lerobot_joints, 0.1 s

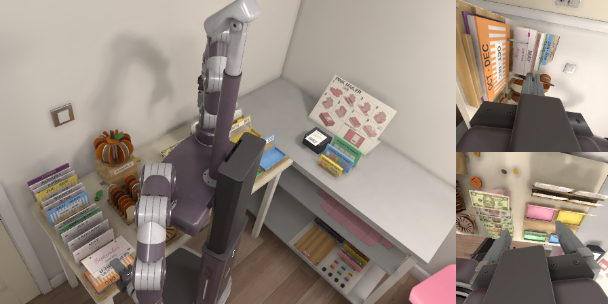R joints 58 6 13 129 0 32 -59, 204 -421 372, 0 0 -100, 1 -100 0, 94. L joints 119 76 36 80 -135 -70 81, 137 353 138, 93 -31 -20, 18 -7 98, 3. Torso joints 886. Base. Camera -369 819 1434, 22 -67 -71, -89 -44 13
{"right_j1.pos": 58.2, "right_j2.pos": 6.2, "right_j3.pos": 13.1, "right_j4.pos": 128.5, "right_j5.pos": 0.5, "right_j6.pos": 32.4, "right_j7.pos": -59.0, "right_grip.pos": 100, "left_j1.pos": 119.0, "left_j2.pos": 76.2, "left_j3.pos": 35.8, "left_j4.pos": 79.9, "left_j5.pos": -135.2, "left_j6.pos": -69.9, "left_j7.pos": 80.8, "left_grip.pos": 3, "t1.pos": 885.8, "forward.pos": 0.0, "left.pos": 0.0, "turn_left.pos": 0.0}

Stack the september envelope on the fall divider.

{"right_j1.pos": 58.2, "right_j2.pos": 6.2, "right_j3.pos": 13.1, "right_j4.pos": 128.6, "right_j5.pos": 0.4, "right_j6.pos": 32.3, "right_j7.pos": -59.0, "right_grip.pos": 100, "left_j1.pos": 119.4, "left_j2.pos": 77.8, "left_j3.pos": 34.3, "left_j4.pos": 77.9, "left_j5.pos": -136.5, "left_j6.pos": -71.1, "left_j7.pos": 82.8, "left_grip.pos": 0, "t1.pos": 885.9, "forward.pos": 0.1, "left.pos": 0.0, "turn_left.pos": 0.0}
